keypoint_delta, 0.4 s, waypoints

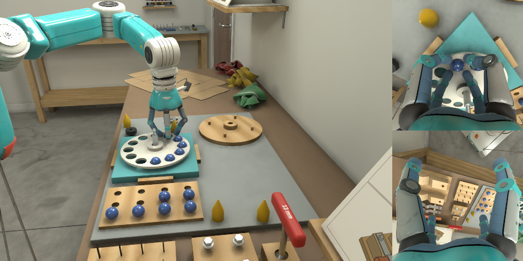R -270 104 202, 0 100 0, 40 0 92, 126, tips 0 -73 123, 72 0 123, 0 72 123, -72 0 123. L -84 369 733, 1 100 0, 99 -1 11, 28, tips 0 21 123, 21 0 123, 0 -20 123, -21 0 123. Base. Camera 425, -1 45 89, 100 2 0

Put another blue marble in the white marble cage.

R500500500 L501486500504500498495500501t500502500i501500500m500498500r499500500 B500500500
